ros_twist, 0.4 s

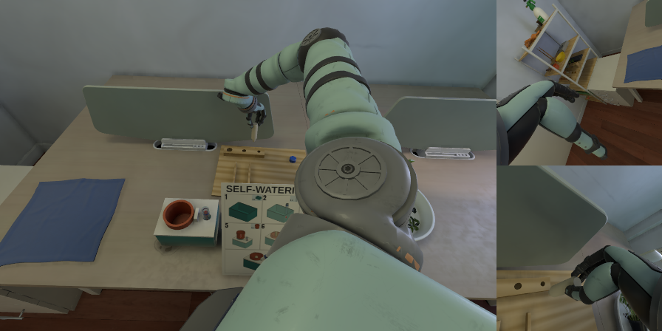R 418 -622 959, 1 0 -100, -19 -98 0, 14, tips 13 25 104, 17 51 105, 3 52 105. L 384 409 1393, 0 0 -100, -100 0 0, 81, tips 13 10 103, 18 -89 104, 3 -90 105. Base. Head -54 48. Camera 55 -64 1482, 38 -54 -75, -81 -59 3

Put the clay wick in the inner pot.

right_twist: {linear: {x: 0.004, y: 0.228, z: 0.037}, angular: {x: -0.01, y: 0.00, z: -0.35}}
right_gripper: {position: 0.000}
right_thumb: {thumb_x: 0.000, thumb_y: 0.000, thumb_z: 0.000}
right_index: {index_x: 0.000, index_y: 0.000, index_z: 0.000}
right_middle: {middle_x: 0.000, middle_y: 0.000, middle_z: 0.000}
left_twist: {linear: {x: 0.000, y: 0.001, z: 0.000}, angular: {x: 0.00, y: 0.00, z: 0.00}}
left_gripper: {position: 0.081}
left_thumb: {thumb_x: 0.000, thumb_y: 0.000, thumb_z: 0.000}
left_index: {index_x: 0.000, index_y: 0.000, index_z: 0.000}
left_middle: {middle_x: 0.000, middle_y: 0.000, middle_z: 0.000}
cmd_vel: {linear: {x: 0.000, y: 0.000}, angular: {z: 0.000}}
head: {pan: 0.00, tilt: 0.00}
